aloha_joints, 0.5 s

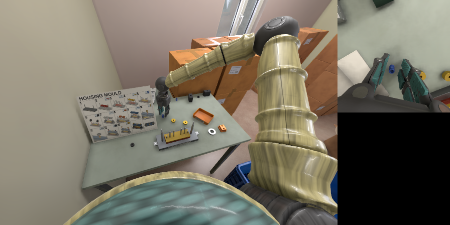R joints 119 31 46 110 107 57 -73, 689 -114 40, 0 0 -100, -67 -74 0, 35. Torso joints 575. Base. Head -13 46. Camera 129 -19 624, 68 -16 -72, -23 -97 0
[2.081, 0.540, 0.802, 1.928, 1.867, 0.997, -1.279, 0.31, 0.575, 0.000, 0.000, 0.000, -0.228, 0.803]

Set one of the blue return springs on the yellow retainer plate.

[2.064, 0.534, 0.795, 1.924, 1.849, 0.982, -1.271, 0.31, 0.575, 0.000, 0.000, 0.000, -0.228, 0.803]
